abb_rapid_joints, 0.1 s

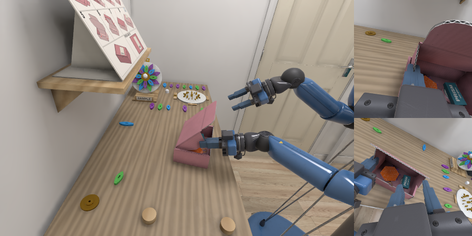R joints -16 -15 136 -4 -65 -36, 483 -115 242, 80 17 -57, 51 -68 52, 40. L joints -39 -2 87 -75 -50 87, 554 40 115, 95 18 -26, 20 -98 5, 2. Torso joints 717. Base. Camera 472 617 576, 27 -80 -53, -93 -36 7
T_ROB_R: MoveAbsJ [-16.0,-15.4,135.7,-3.8,-65.2,-35.6], vmax, fine, tool0;
T_ROB_R: g_MoveTo 40.3;
T_ROB_L: MoveAbsJ [-39.4,-1.8,86.8,-74.8,-50.1,87.2], vmax, fine, tool0;
T_ROB_L: g_MoveTo 1.8;
Set_torso [716.6];
Set_base [0.0,0.0,0.0];

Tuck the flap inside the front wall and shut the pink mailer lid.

T_ROB_R: MoveAbsJ [-22.3,-10.8,139.5,-8.5,-77.6,-45.1], vmax, fine, tool0;
T_ROB_R: g_MoveTo 44.3;
T_ROB_L: MoveAbsJ [-39.4,-1.8,86.7,-74.8,-50.0,87.4], vmax, fine, tool0;
T_ROB_L: g_MoveTo 0.0;
Set_base [0.0,-0.1,0.0];
